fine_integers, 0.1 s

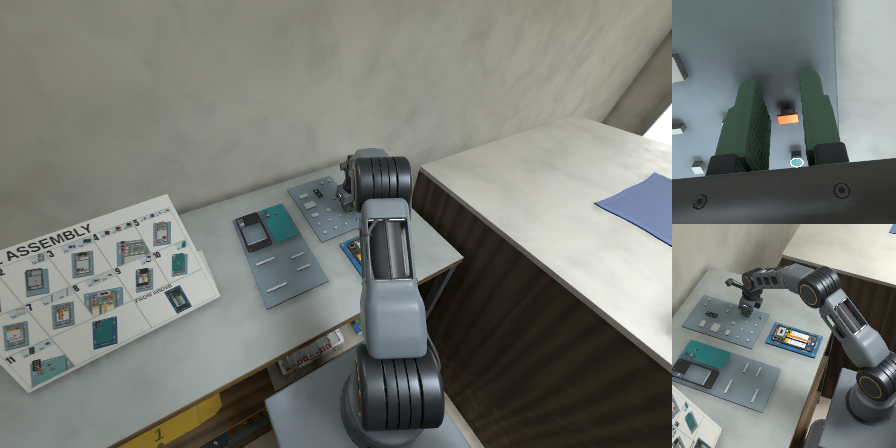R 603 -254 31, 21 0 -98, 0 -100 0, 23. Base. Head -29 47. Camera 10 128 691, 60 -33 -73, -48 -87 0
60288,-25378,3051,31214,-62,3277,2323,0,0,0,-5058,8201

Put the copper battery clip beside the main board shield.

60269,-25401,3040,31272,-75,3341,1123,-7,0,2,-5051,8200
